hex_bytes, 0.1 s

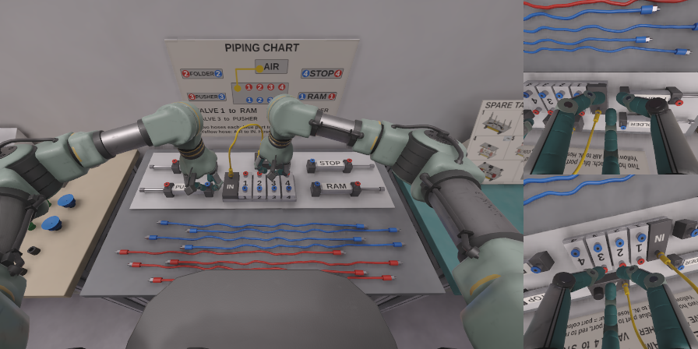R 29 521 457, -11 97 20, -75 -21 63, 20, tips 0 -18 147, 16 9 147, -16 9 146. L -155 519 394, 6 99 9, -87 9 -48, 20, tips 0 18 147, 16 -9 147, -16 -9 147. Base. Head 0 50. Camera 671, 0 77 64, 100 0 0

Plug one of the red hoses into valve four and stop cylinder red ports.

8B87347CF8B47DC76EDAE8008008008008008008008008008A08967FA76D7F085DDAF800800800800800800800800800800800800800800
